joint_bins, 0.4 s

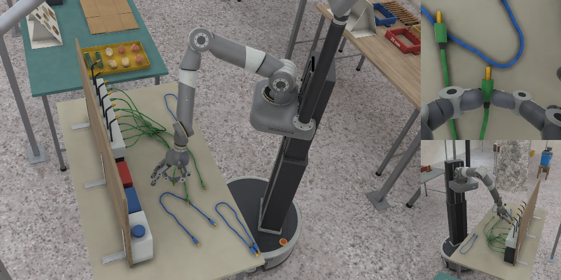R joints 3 68 35 114 73 -17 -70, 465 310 852, 7 34 -94, 96 22 15, 6, tips 0 -20 158, 30 92 177, 0 9 161, -30 92 177. Torso joints 944. Base. Camera 231 1498 2454, 5 -68 -73, -98 -17 9

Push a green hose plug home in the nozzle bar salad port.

179 142 161 144 87 83 191 0 128 129 128 128 129 128 128 126 127 128 129 127 128 128 128 128
